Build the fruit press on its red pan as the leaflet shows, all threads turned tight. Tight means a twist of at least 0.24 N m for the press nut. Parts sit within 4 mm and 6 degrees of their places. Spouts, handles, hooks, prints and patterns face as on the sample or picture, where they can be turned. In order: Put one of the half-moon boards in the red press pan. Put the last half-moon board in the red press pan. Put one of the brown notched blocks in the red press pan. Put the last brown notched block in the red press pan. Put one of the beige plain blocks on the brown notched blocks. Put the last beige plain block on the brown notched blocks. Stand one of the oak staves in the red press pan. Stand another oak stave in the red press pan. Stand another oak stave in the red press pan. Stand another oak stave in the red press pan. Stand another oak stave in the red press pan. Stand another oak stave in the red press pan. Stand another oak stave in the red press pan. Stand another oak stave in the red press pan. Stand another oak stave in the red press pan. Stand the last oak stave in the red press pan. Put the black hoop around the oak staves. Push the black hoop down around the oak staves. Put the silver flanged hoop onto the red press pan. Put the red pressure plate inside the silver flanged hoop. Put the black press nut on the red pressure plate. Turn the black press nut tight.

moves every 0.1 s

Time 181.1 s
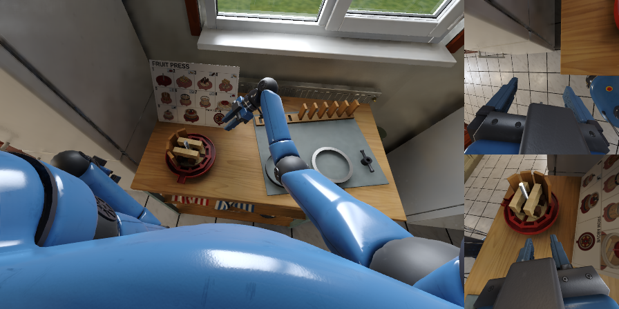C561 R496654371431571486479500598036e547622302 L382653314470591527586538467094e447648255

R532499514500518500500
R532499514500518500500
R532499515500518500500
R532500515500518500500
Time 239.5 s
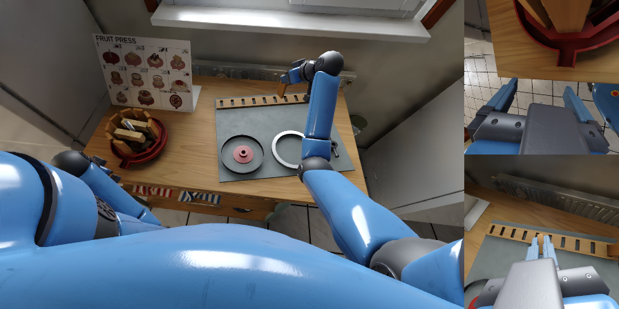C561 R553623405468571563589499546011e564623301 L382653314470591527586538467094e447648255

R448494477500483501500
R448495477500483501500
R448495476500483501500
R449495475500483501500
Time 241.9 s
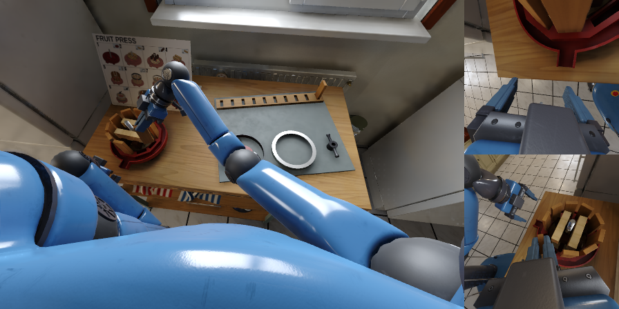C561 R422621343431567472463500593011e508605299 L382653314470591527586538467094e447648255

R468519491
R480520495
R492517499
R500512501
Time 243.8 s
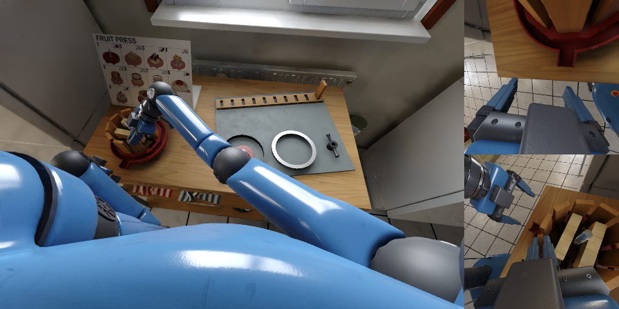C561 R409637339435571472460500592011e502601297 L382653314470591527586538467094e447648255

R499504500
R500502500
hold
R500500500501500500500
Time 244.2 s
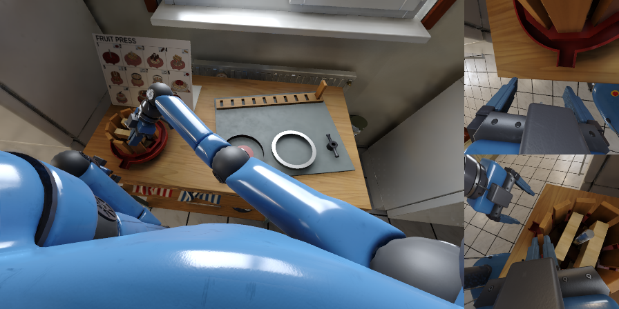C561 R409638339435571472460500592011e502600297 L382653314470591527586538467094e447648255

hold
hold
R500500500500500500510
hold
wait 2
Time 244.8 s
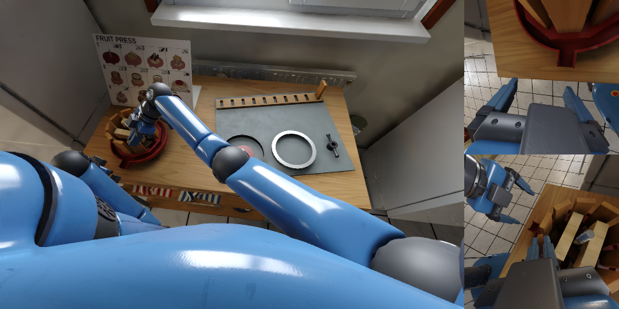C561 R409638339436571472460500592015e502600297 L382653314470591527586538467094e447648255

hold
hold
R500498500
R500492500
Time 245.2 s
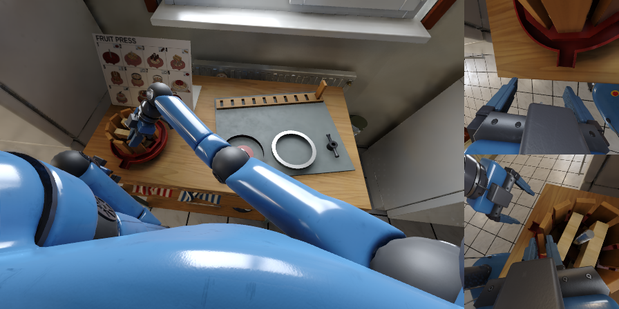C561 R409638339436571472460500592021e502600297 L382653314470591527586538467094e447648255

R501485500
R503479501
R509476503500501500515
R522477509500502500500
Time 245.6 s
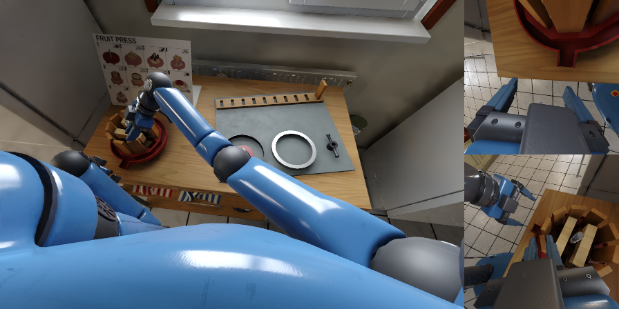C561 R412628340435571473461499592021e502600298 L382653314470591527587538467094e447648255

R536482515500504499500
R545488519500508499500
R548493521500511499500
R549497522500513499500
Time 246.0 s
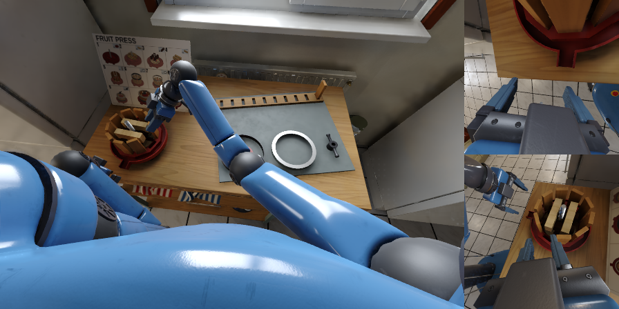C561 R432623349433572482474499597036e512609298 L382653314470591527586538467094e447648255

R548498522500514498500
R548500522500515498500
R549501522500515498500
R550502522500515498500
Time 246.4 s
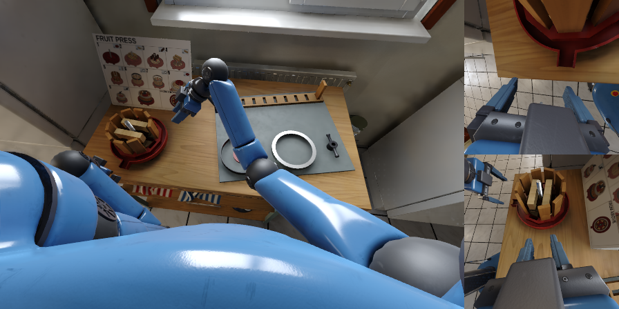C561 R454624358433574498497499600036e524618298 L382653314470591527587538467094e447648255

R550502522500515498500
R549503522500515498500
R549504522500515498500
R549504521499515498500
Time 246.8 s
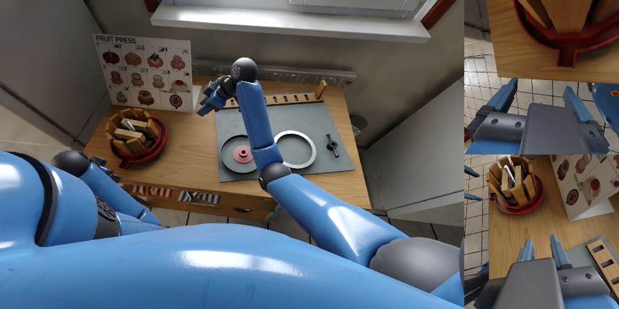C561 R473625367436576512517499599036e535623297 L382653314470591527586538467094e447648255

R550504521499515498500
R550504522500515498500
R550505522500515498500
R549505521499515498500
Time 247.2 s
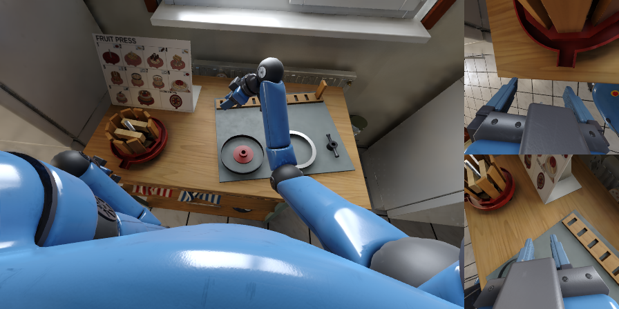C561 R498627378443578527542500591036e544626297 L382653314470591527586538467094e447648255

R549504521499515498500
R550504521499515499500
R551505521499516499500
R551505521499516498500
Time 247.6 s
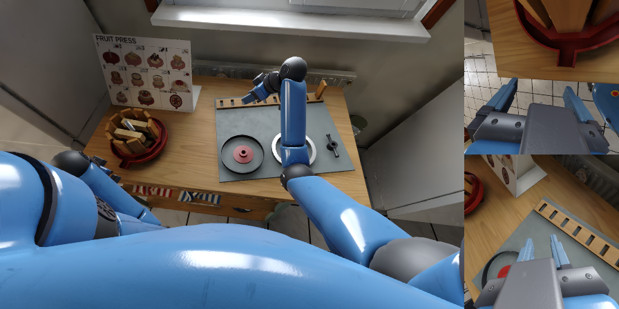C561 R521629387452579538562500578036e552626298 L382653314470591527586538467094e447648255

R550505521499515498500
R550505521499515498500
R550505521499515498500
R550504521499515499500
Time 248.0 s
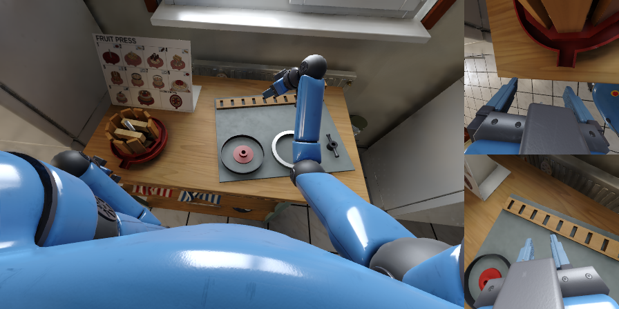C561 R543632396464581546578500562036e559624300 L382653314470591527586538467094e447648255

R551504520499515499500
R551503520499515498500
R551503520499516499500
R551503520499516499500
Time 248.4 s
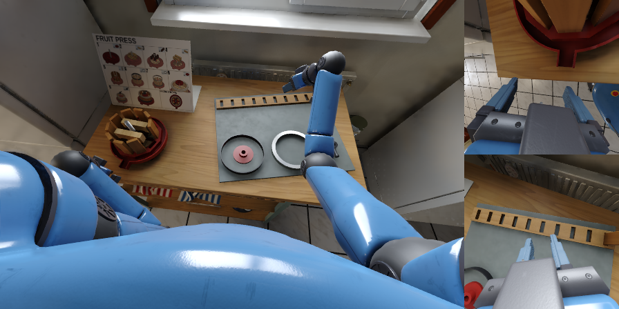C561 R566633405476582551591500542036e567620304 L382653314470591527586538467094e447648255

R550503520499515499500
R550503520498515499500
R551502520498515499500
R551502520499514499500
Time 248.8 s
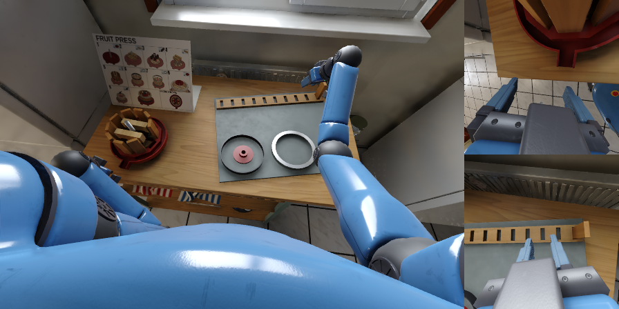C561 R589635414489584553598500520036e575612309 L382653314470591527586538467094e447648255

R549502519499512499500
R545502517500508500500
R540501515500504500500
R529501511500502499500
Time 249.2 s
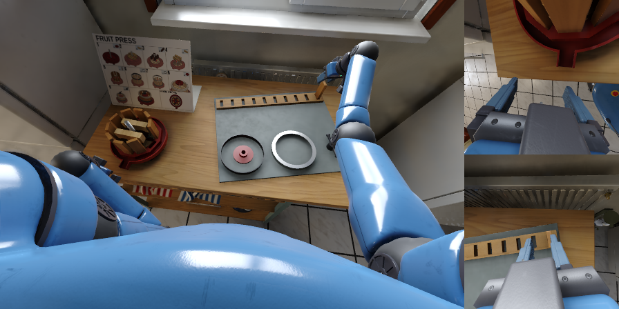C561 R608636421495585553600500510036e583599315 L382653314470591527586538467094e447648255

R516500507500501499500
R507500503
hold
R499500500
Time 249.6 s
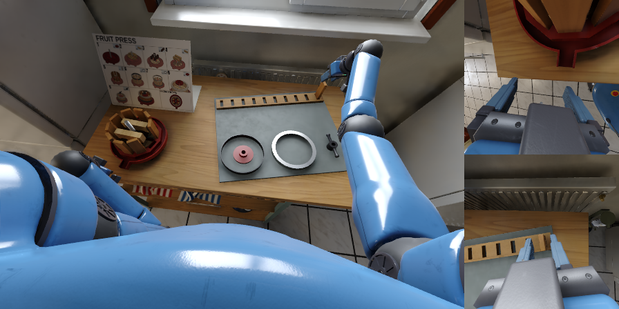C561 R611636422496585553600499509036e586594317 L382653314470591527586538467094e447648255

hold
hold
hold
R499504500
R499508500
